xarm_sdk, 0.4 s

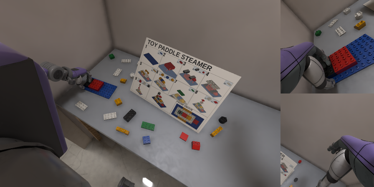R 493 -194 599, 0 0 -100, 100 0 0, 96, tips 15 -12 123, 21 106 124, 4 106 125, -13 107 122. L 381 542 39, 2 1 -100, -99 -16 -2, 37, tips 15 -20 124, 23 -71 125, 6 -72 124, -10 -40 66. Base. Head 30 55. Camera 125 34 614, 50 29 -82, 50 -87 0
right.set_servo_cartesian([492.6, -194.0, 599.3, 179.8, -0.2, 90.1])
right.set_gripper_position(850)
right.move_thumb(15.0, -12.0, 123.1)
right.move_index(21.1, 105.6, 124.2)
right.move_middle(4.0, 106.3, 125.3)
right.move_ring(-12.5, 106.7, 121.6)
left.set_servo_cartesian([380.8, 541.6, 39.2, -178.8, 0.3, -81.0])
left.set_gripper_position(327)
left.move_thumb(14.6, -19.8, 124.1)
left.move_index(23.4, -71.1, 124.7)
left.move_middle(6.5, -72.5, 123.6)
left.move_ring(-10.0, -40.4, 66.4)
base.move(0.0, 0.0, 0.0)
head.move(30.0, 55.0)

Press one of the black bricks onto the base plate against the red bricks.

right.set_servo_cartesian([494.0, -191.7, 599.1, 179.9, -0.1, 90.1])
left.set_servo_cartesian([376.6, 541.8, 31.1, -180.8, 0.2, -80.8])
left.set_gripper_position(365)
left.move_thumb(14.7, -19.8, 124.1)
left.move_index(23.7, -77.1, 126.8)
left.move_middle(5.6, -75.5, 127.7)
left.move_ring(-10.0, -40.4, 66.7)
base.move(0.0, 0.1, 0.0)
